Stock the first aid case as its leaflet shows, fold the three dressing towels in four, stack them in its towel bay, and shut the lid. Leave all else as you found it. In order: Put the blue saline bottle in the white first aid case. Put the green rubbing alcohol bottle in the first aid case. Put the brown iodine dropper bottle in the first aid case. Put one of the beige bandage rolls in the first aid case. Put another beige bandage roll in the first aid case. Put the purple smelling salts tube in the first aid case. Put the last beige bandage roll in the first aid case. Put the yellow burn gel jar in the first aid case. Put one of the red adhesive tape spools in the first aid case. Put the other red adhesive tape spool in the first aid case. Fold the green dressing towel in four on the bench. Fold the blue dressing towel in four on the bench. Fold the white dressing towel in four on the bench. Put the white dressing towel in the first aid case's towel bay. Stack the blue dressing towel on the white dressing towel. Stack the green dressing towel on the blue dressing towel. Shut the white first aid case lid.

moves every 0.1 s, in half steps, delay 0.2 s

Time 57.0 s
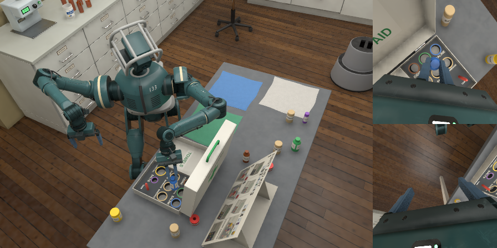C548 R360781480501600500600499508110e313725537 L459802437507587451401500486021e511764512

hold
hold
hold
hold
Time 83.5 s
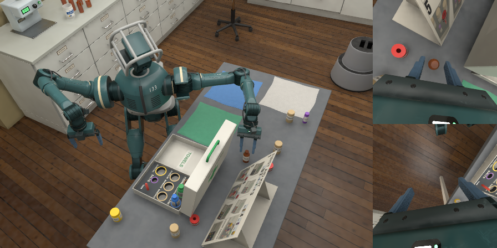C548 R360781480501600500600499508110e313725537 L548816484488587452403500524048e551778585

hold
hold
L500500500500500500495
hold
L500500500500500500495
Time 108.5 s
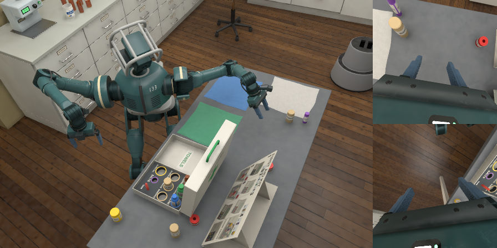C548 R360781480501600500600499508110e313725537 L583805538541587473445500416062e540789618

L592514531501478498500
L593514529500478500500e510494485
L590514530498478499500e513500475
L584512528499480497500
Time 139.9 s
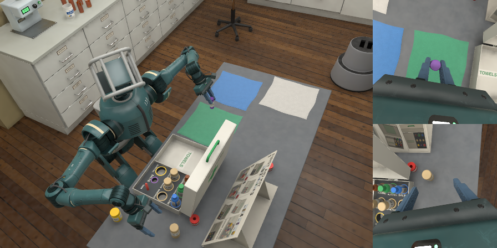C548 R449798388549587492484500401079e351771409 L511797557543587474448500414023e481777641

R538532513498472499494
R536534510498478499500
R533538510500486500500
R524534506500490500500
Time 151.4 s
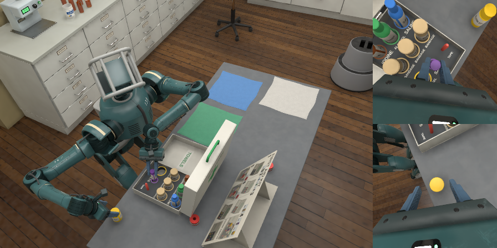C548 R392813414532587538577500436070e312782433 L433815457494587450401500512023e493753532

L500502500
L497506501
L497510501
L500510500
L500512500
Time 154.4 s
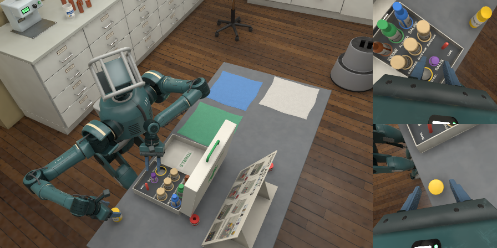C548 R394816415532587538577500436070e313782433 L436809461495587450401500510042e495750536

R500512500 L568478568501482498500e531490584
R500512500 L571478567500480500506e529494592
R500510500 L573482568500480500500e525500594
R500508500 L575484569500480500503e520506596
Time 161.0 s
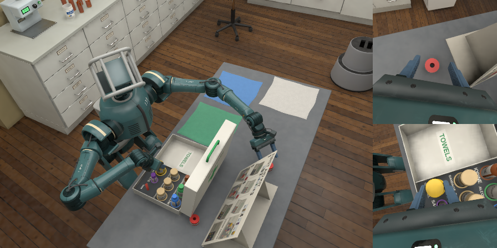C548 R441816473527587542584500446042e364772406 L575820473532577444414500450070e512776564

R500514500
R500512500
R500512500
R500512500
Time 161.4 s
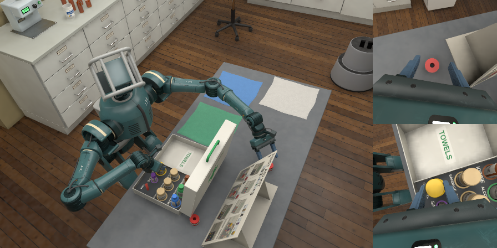C548 R441820473527587542584500446042e364774406 L575820473532577444414500450070e512776564

R500510500
R500506500
hold
hold
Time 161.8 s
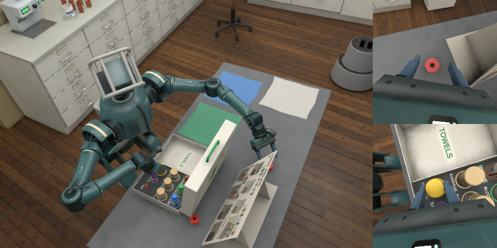C548 R441822473527586542584500446042e364775406 L575820473532577444414500450070e512776564

R500502500500500500512
hold
R500500500
hold
hold
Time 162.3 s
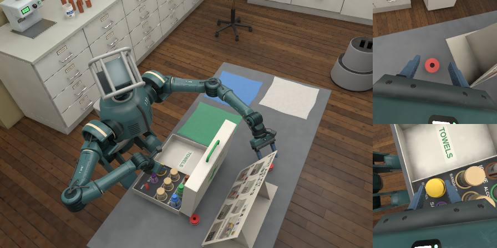C548 R441822473527586542584500446054e364775406 L575820473532577444414500450070e512776564

hold
R499484497 L501502498
R499466497 L503506499
R498448495 L504512497
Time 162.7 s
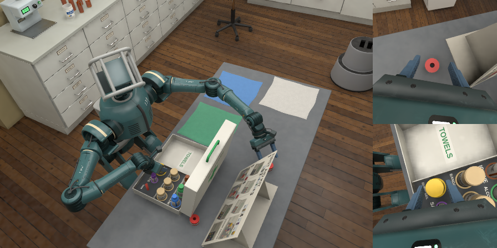C548 R441822473527586542584500446054e364775406 L575820473532577444414500450070e512776564

R495438488 L504514497
R487440464503500499500 L504514497
R480450440506500497504 L503514499
R474470421507498495500 L501512498
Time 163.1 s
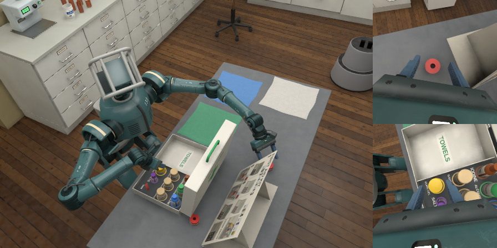C548 R440810470527586542584500446054e362772406 L576823473532577444413500450070e512777563

R473484409507498495503 L500510500
R472490406510498494500 L500508500
R473492405510498494500 L500508500
R480494404507498495500 L500508500
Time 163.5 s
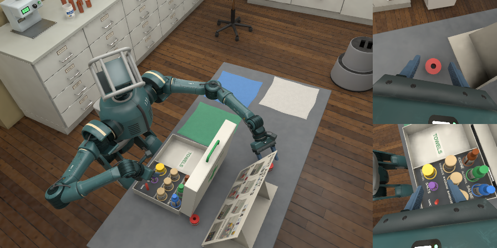C548 R434803450531582549585500447059e344775411 L576826473532577444414500450070e512779562

R493498401508500493500 L500510500
R511504406511500492500 L502510501
R525512409513498493503 L500508500
R543518414513496493500e554496479 L500508500e502502501
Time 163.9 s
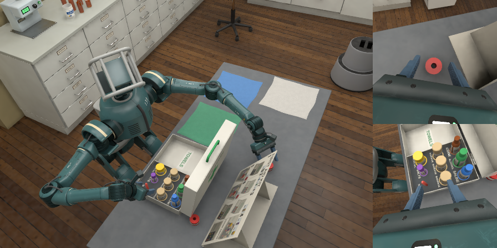C548 R432802431535576554585500447059e339776413 L576827473532577444414500450070e512779562

R555522421513498493500 L500510500
R561522426511498492500 L500508500
R564526430511498492500 L500508500
R568528434511500492500 L500508500
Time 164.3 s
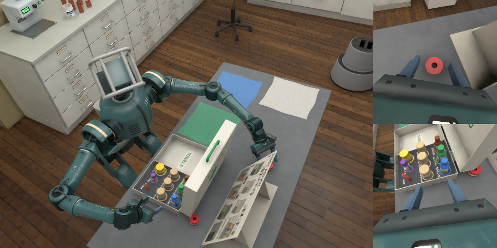C548 R443807410537567564586500449062e355776407 L576829473532577444414500450070e512780562

R570534440513500493500 L500508500
R566538456510498494500 L500508500
R561538473507500495500 L500508500
R558538488504500497500 L500506500
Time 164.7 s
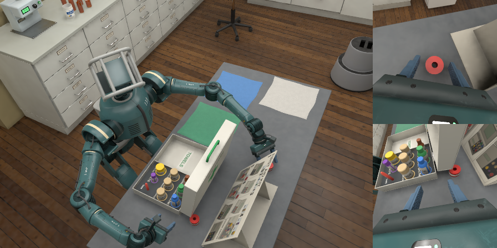C548 R456812398540560570587500450062e371779406 L576831473532577444414500450070e512781562

R557540498503500499500 L500506500
R554542506503500499500 L500508500
R547538509504502497500 L500508500
R538532509
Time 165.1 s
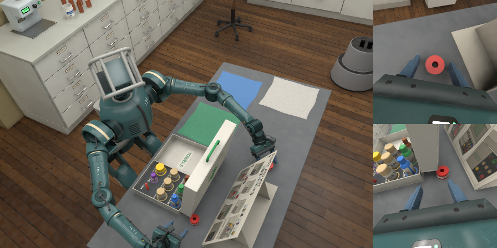C548 R470822396541556572587500451062e394785410 L576833473532577444413500450070e512782562

R527522505 L500504500
R514512503500500500500 L500502500
hold
hold
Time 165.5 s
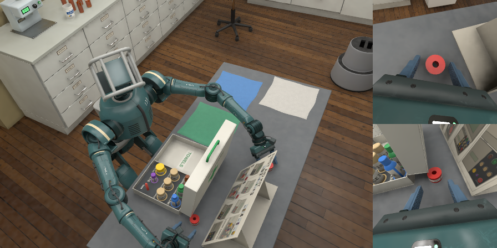C548 R476826397542555572587500450062e402788413 L576834473532577444413500450070e512783561

R500500500
L500500500500500500495
hold
L500500500500500500495
hold
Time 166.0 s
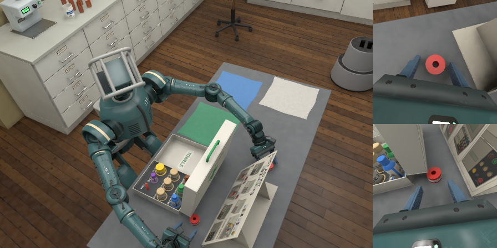C548 R476827397542555573587500450062e403788413 L576834473532577444413500450065e511783561

L500500500500500500495
hold
L500500500500500500495
hold
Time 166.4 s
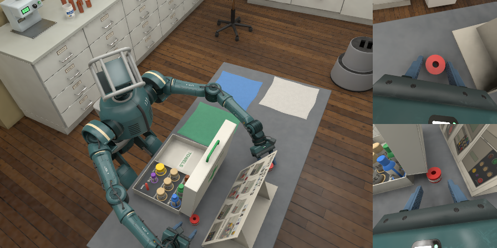C548 R476827397542555573587500450062e403788413 L576834473532577444413500450056e512783561

L500500500500500500495
hold
L500500500500500500495
hold
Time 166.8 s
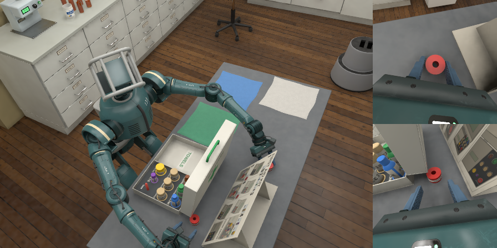C548 R476827397542555573587500450062e403788413 L576834473532577444413500450046e512783561

L500500500500500500495
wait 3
L498484504
L495468509
L493450517
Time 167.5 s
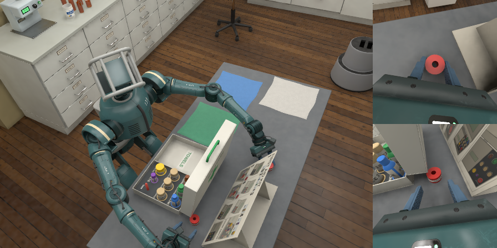C548 R476827397542555573587500450062e403788413 L576833473532577444413500450043e512782562

L490440524
L476438537
L460444551500498500500
L450456562
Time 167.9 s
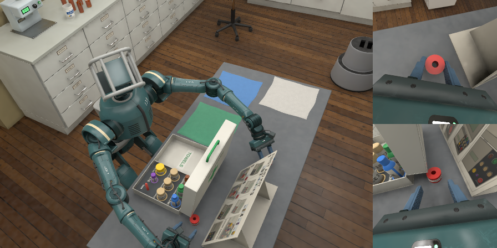C548 R476827397542555573587500450062e403788413 L575823476533576444414500450043e513777567

L441466569502498501500
L436470570502496501500
L434472569e480480589
L429474567501496503500e477486583
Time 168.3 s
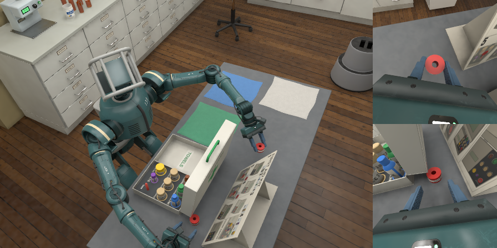C548 R476827397542555573587500450062e404788413 L562812491534576445415501448043e512769592

L425476562e474490575
L419478555500500500500
L416482548500504500500
L409484540502504501500
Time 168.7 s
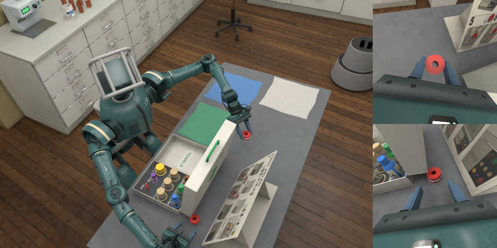C548 R476827397542555573587500450062e403788413 L546806505535576446416500446043e506767609

L407486530502504501500
L402488519502506501500
L400490506500506500500e491490513
L400494488500512500500e501484494
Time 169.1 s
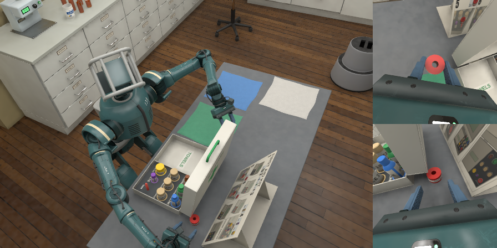C548 R476827397542555573587500450062e403788413 L529803513534576445415500448043e502768617

L401496473501518503500e511482474
L405498457501520503500e521478455
L411498446500520500500e526472437
L413500443500520500500e526470425
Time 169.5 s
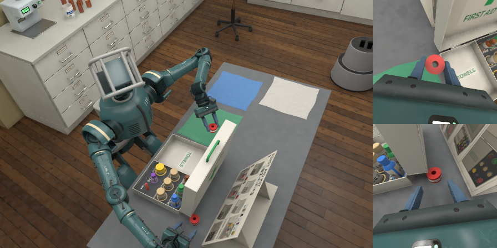C548 R476827397542555573587500450062e403788413 L504801510528577442410500457043e503763613

L413500441500520500500e525472418
L414500439500520500500e521474409
L417502438499520502500e513476405
L420502438499520502500e507478404
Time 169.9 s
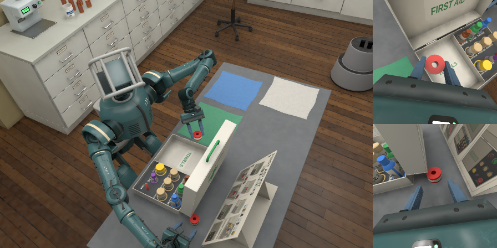C548 R476827397542555572587500450062e403788413 L484801497519577439404501471043e509757595

L419502435500518500500e501480394
L420504433500518500500e492484394
L423504432497516501500e485486400
L425504431497516501500
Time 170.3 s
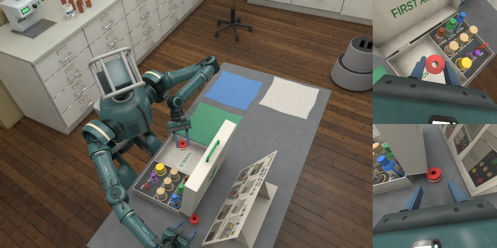C548 R476827397542555573587500450062e403788413 L466801483510577437401500485043e509752572

L425506431500516500500
L424506431500516500500
L425506431499516502500e462500412
L428506431499516502500e457500419
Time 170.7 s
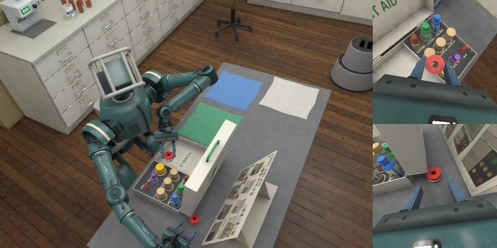C548 R476827397542555572587500450062e403788413 L452803469503577436400500496043e505751555

L430508432498516499500
L437514440498514499500
L451518452500510500500
L468524465
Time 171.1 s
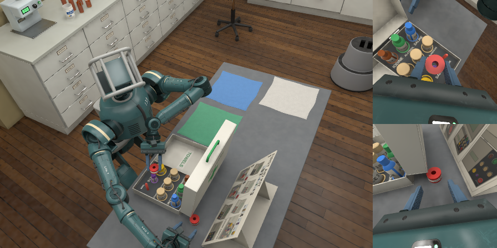C548 R476827397542555573587500450062e403788413 L433805452495577436400500509043e493752532

L483528477
L490526484
L494518490
L497510494
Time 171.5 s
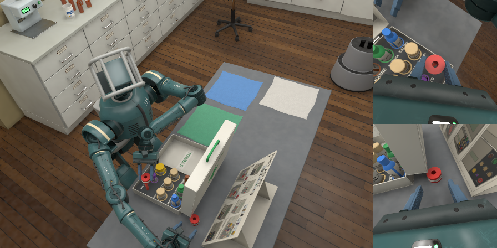C548 R476827397542555573587500450062e403788413 L427810445492577437401500512043e489756525

hold
hold
hold
L501504503
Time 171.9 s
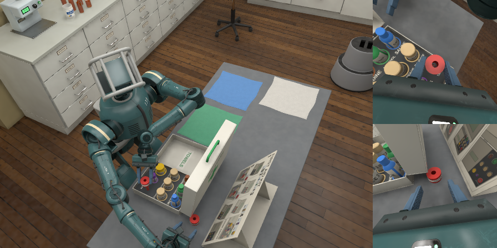C548 R476827397542555573587500450062e403788413 L426812443492577437401500512043e488757525

L501508503
L500512500
L500516500
L500518500
L500520500
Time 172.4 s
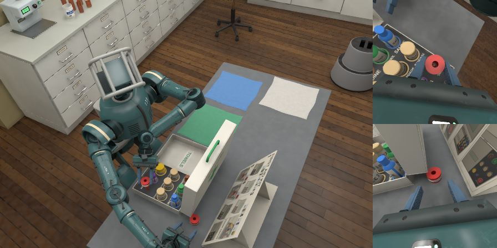C548 R476827397542555573587500450062e403788413 L426814444492577437401500512043e488758524

L500522500
L500520500
L500520500e499506497
L500520500e499506497
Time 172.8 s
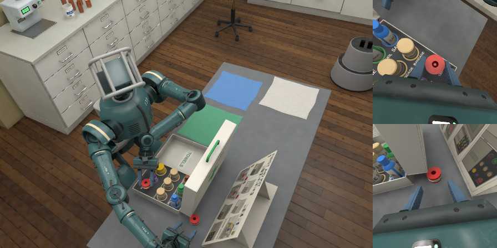C548 R476827397542555573587500450062e403788413 L426819444492577437401500512043e488761524

L500518500e501508498
L500518500e501510498
L500516500e501508498
L500510500
